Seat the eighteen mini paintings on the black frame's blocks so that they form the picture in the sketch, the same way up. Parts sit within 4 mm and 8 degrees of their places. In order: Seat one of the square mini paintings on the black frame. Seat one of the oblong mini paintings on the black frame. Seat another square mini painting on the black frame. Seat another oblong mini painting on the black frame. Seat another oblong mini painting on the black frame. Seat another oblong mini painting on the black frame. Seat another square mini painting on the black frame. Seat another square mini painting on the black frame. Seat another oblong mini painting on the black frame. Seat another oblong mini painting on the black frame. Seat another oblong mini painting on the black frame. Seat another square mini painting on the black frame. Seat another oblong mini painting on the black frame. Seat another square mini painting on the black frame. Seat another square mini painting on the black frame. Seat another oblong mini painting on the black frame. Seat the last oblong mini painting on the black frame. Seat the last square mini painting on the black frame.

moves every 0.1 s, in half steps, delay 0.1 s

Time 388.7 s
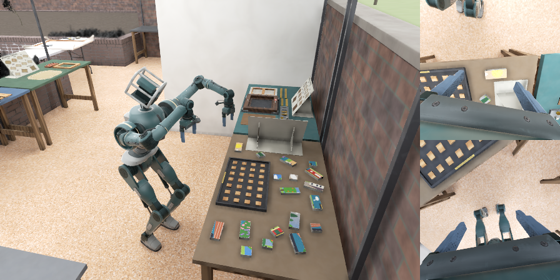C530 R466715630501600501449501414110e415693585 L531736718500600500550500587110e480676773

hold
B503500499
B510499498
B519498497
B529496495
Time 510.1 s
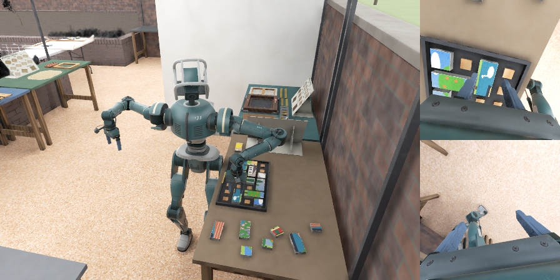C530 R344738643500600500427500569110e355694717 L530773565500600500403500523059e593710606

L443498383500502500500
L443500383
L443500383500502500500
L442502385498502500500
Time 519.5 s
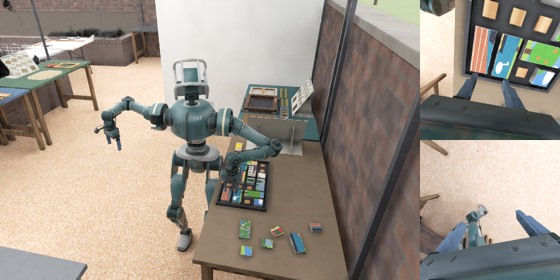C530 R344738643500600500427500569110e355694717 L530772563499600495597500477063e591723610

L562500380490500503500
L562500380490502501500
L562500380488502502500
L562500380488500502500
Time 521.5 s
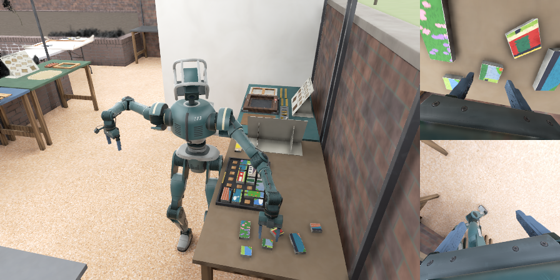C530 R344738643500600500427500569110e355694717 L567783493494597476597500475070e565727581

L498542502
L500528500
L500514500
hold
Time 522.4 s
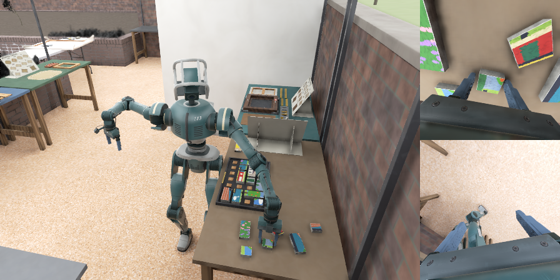C530 R344738643500600500427500569110e355694717 L567790493494597477597500474054e564729581

hold
hold
L500500500500500500492
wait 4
L500480500
L500458502
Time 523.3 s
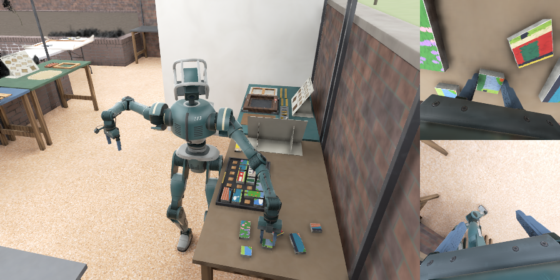C530 R344738643500600500427500569110e355694717 L566790494494597477597500474049e564728581

L501436504500502500500
L500426514500506500500
L495432549500520500500
L492450588500536500500
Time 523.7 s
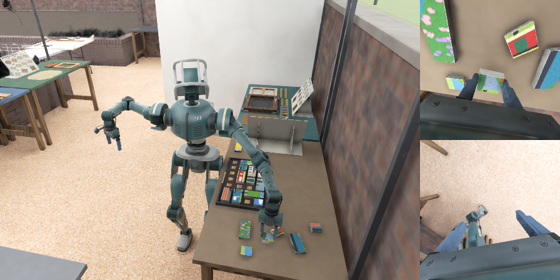C530 R344738643500600500427500569110e355694717 L566776496493597476596500471049e572726586

L489474613500548500500e590486593
L487494623502554500500e586468599
L486502629502556500500e581444600
L485502627502554502500e571414591
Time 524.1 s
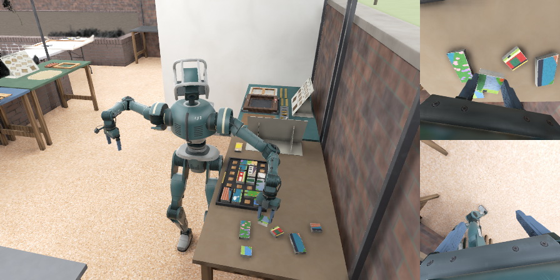C530 R344738643500600500427500569110e355694717 L564771520486597480579499439049e591719607

L486500617502550502500e556376569
L484502605502546502500e534340542
L482502605502546502500e507322523
L488500617502548502500e489340524
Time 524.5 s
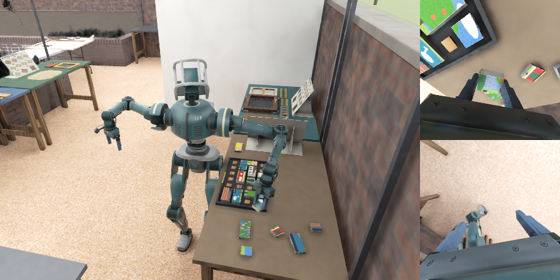C530 R344738643500600500427500569110e355694717 L562771544480597487553499415049e599687618

L491500626500552502500e480374531
L494500628500554500500
L492502628500554500500
L491502626500552500500
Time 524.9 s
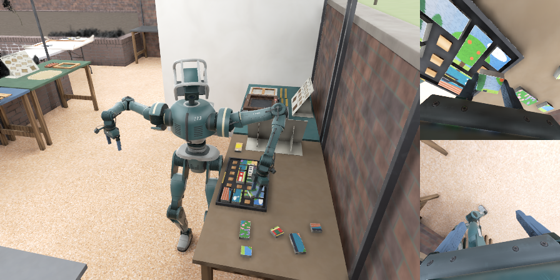C530 R344738643500600500427500569110e355694717 L560771571477597496516500401049e595665626

L492506618500550500500
L494518600500542500500
L496534573502530500500e497494494
L497544539502516500500e505516475
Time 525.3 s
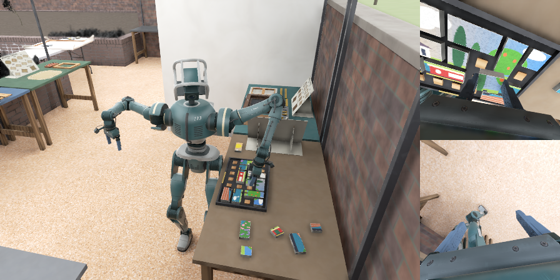C530 R344738643500600500427500569110e355694716 L558774595476597503483499401049e593659630

L498540514500508502500e509524477
L499522504e507516489
hold
hold
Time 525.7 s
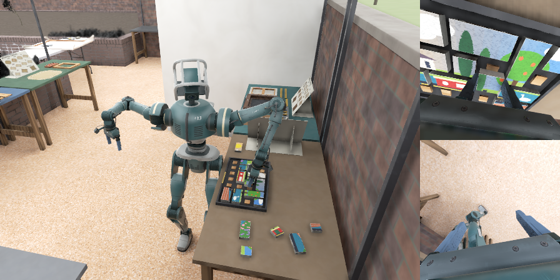C530 R344738643500600500427500569110e355694717 L558780599476597505477500403049e594663627

hold
hold
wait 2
L508502497
L513508494
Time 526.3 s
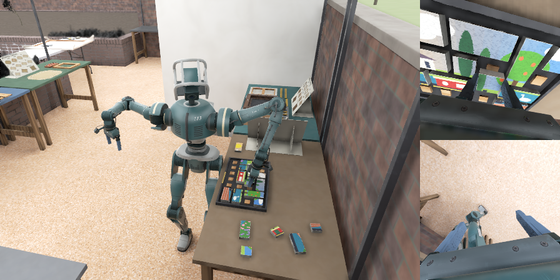C530 R344738643500600500427500569110e355694717 L558780599476597505477500403049e594663627

L509514495
L504520499
L500524500
L500524500
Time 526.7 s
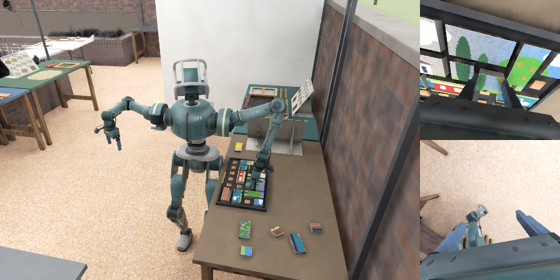C530 R344738643500600500427500569110e355694717 L560784598476597505477500403049e595666626

L500520500500500498500
L500516500
hold
hold
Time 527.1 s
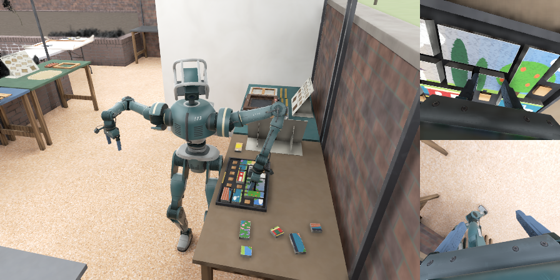C530 R344738643500600500427500569110e355694717 L559788598476597506477500403049e596669624

hold
hold
hold
L500500500500500500500
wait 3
L500500500500500500510
L500500500500500500505
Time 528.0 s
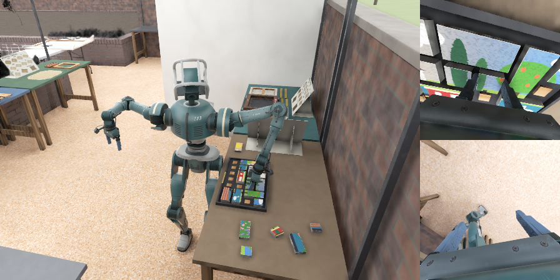C530 R344738643500600500427500569110e355694717 L559788598476597506477500403053e596669624

hold
hold
L500492500
L500474500
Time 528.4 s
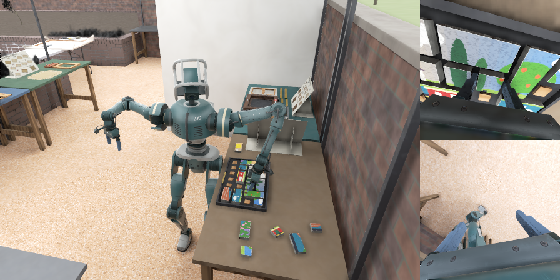C530 R344738643500600500427500569110e355694717 L559787598476597506477500403054e596668624

L500456500
L500442500
L500446500
L500470500
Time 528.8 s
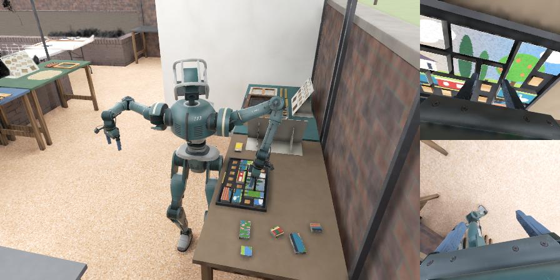C530 R344738643500600500427500569110e355694717 L559776598477597505477500403054e593659630

hold
L500502500
hold
hold
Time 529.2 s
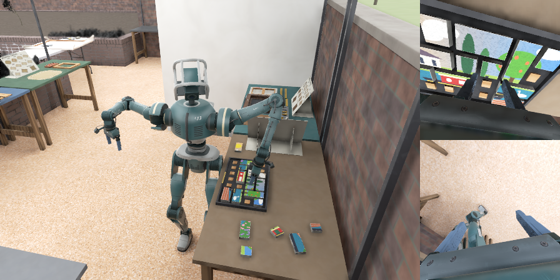C530 R344738643500600500427500569110e355694717 L559775598476597506477500403054e593659631

hold
B500500502
B501499506
B502497512
B503496518
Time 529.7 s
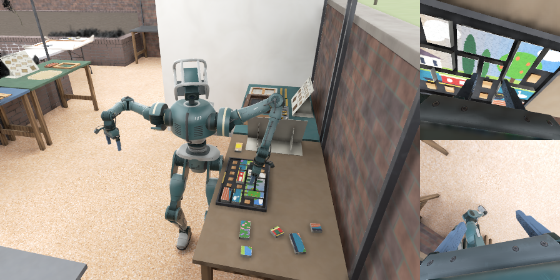C530 R343738640500600500426500567110e353694714 L560775599476597505479500402054e593659633

B503495523
B504494528
B505493534
B506492539
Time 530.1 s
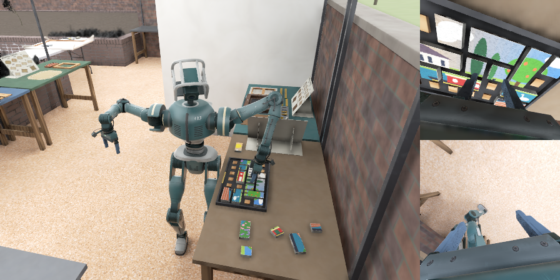C530 R343738629500600500421500561110e347694703 L562775606476597503487500401054e592659642

B507491543
B508490548
B508489552
B509488556
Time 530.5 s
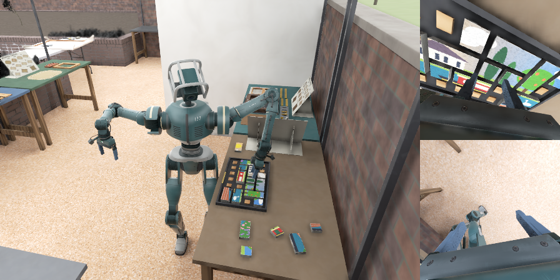C530 R345738608500600500413500549110e338694682 L565775617476597500502500400054e589659657

B510487561
B511486565
B511486568
B511485571
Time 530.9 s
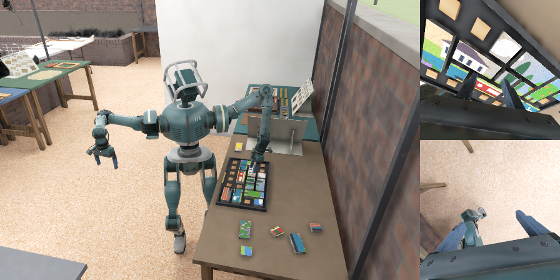C530 R351738581500600500405500531110e330694653 L566775632476597495521500402054e582659676

B512485575
B513484577
B513484579
B513483581
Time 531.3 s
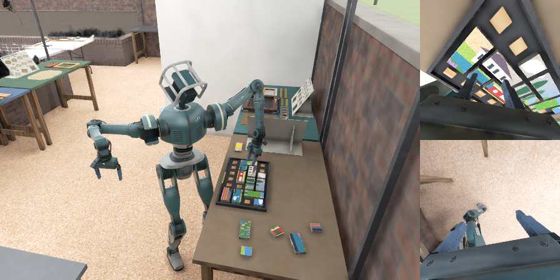C530 R366738552500600500400500509110e329694616 L563775651478597490543500410054e569659697

B513483584
B514483585
B514483585
B514482586
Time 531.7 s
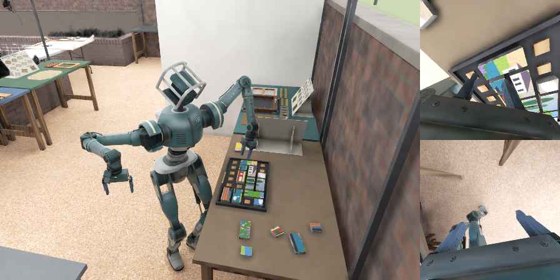C530 R389738524500600501401500483110e337694577 L555775670481597484564500423054e549659716

B514482586
B514482586
B514483586
B514483585
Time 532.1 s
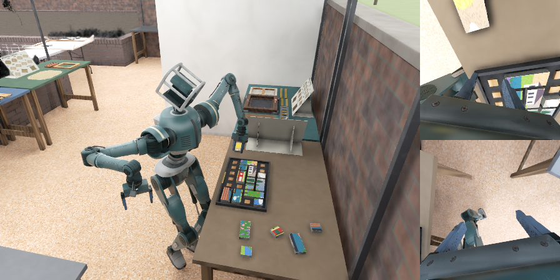C530 R420738503500600501409500458110e356694541 L542775686486597480582500443054e524659730

B514483584
B514483582
B513483581
B513484579
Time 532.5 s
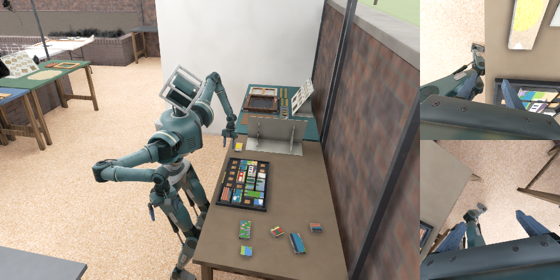C530 R453738490500600501423500437110e382694511 L526775699491597477594500465054e498659736

B512484576
B512485573
B511485571
B511486567
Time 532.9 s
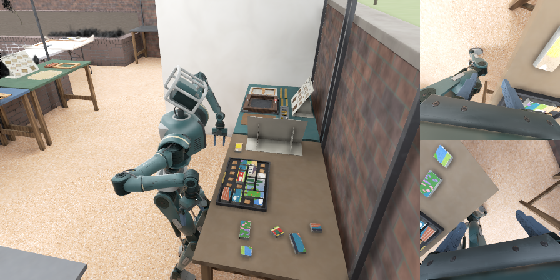C530 R485738487500600500439500421110e411694491 L510775706497597476599500487054e474659736

B510487563
B510488560
B509488556
B508489551
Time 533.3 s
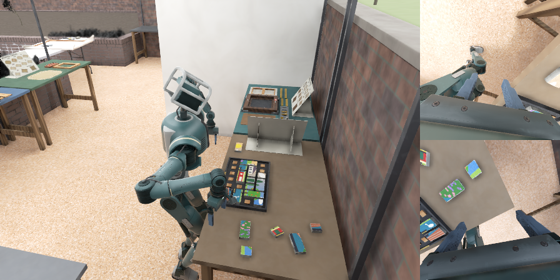C530 R511738489500600500454500411110e438694480 L495775709501597476600500505054e454659732

B507490546
B506491542
B506492537
B505494532
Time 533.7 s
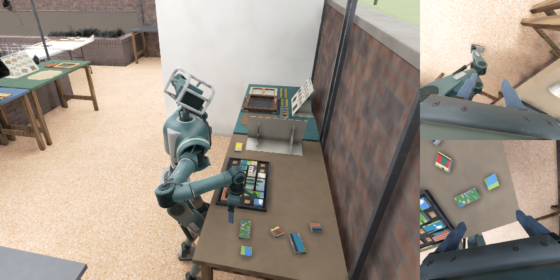C530 R529738494500600500466500406110e457694475 L485775710504597476598500518054e441659727

B504495527
B503495522
B503496516
B502498510
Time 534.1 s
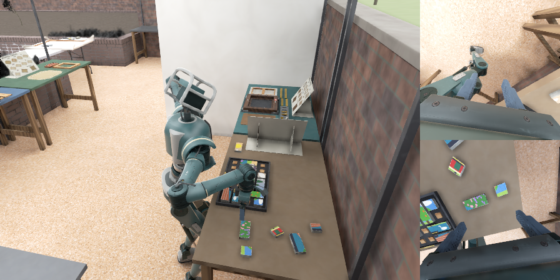C530 R538738497500600500472500404110e468694473 L479775709506597476597500525054e435659724

B501499505
hold
hold
hold
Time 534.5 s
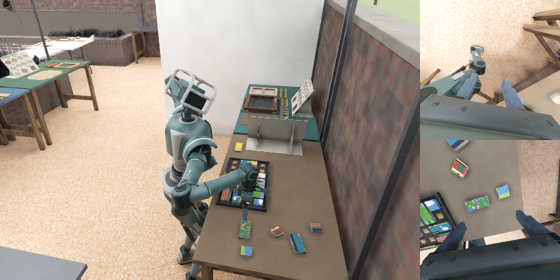C530 R539738498500600500473500404110e469694473 L479775709506597476597500525054e434659724

hold
L510490503502502500516
L527480502502506502500
L551484505504510501500
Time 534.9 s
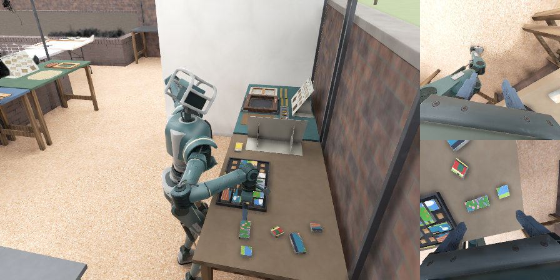C530 R539738498500600500473500404110e469694473 L481773710505597477597500523064e434659723

L574496508506514501500
L595500513508518501500
L607500513510520501500
L603500512512518500500
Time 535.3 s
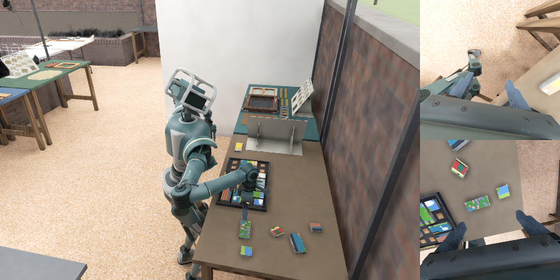C530 R540738498500600500473500404110e469694473 L501772712501598482599500511070e440673732

L592500511510516499500
L587500514510514499500
L589500516510516499500e546684496
L595500515510516499500e578652481
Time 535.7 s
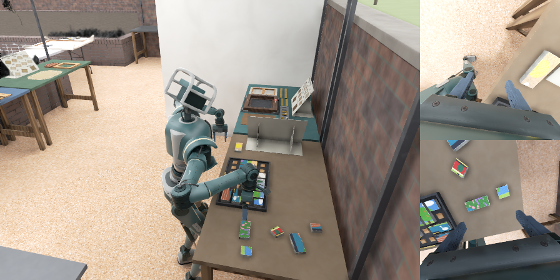C530 R539738498500600500473500404110e469694473 L520773715500599489600500499070e447710735

L607498513512520498500e604612475
L615500512512522498500
L609508511512520498500
L592524509510518499500
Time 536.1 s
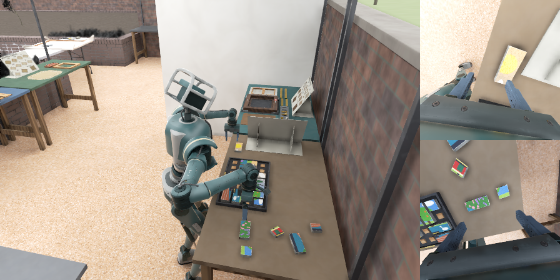C530 R540738498500600500473500404110e469694473 L543773717499600496599500485070e470729729

L564538507508512499500
L531546506506506497500
L510536503
L502518502
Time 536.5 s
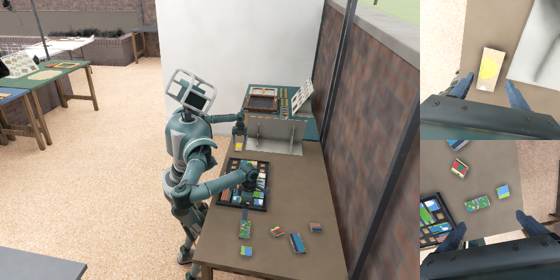C530 R540738498500600500473500404110e469694473 L552782718500600500598500480070e477733725

hold
hold
hold
L496522499500502500500
L494542497
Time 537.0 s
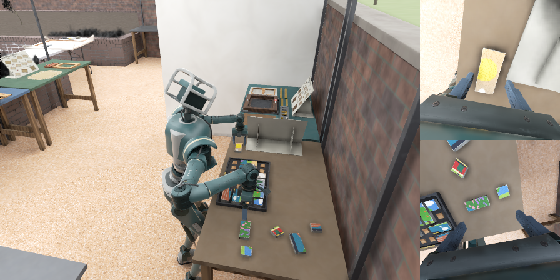C530 R539738498500600500473500404110e469694473 L552782718500600500598500479070e477733725

L496542499
L500528500
L500514500
hold
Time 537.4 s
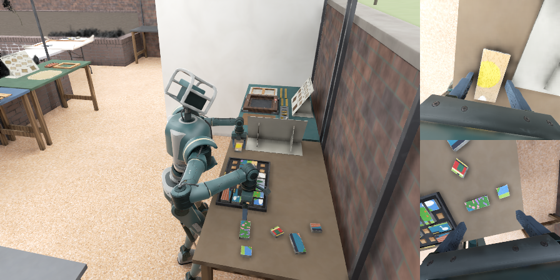C530 R540738498500600500473500404110e469694473 L551790718500600500598500478070e476735724

L500500500
L500500500500500500473
hold
hold
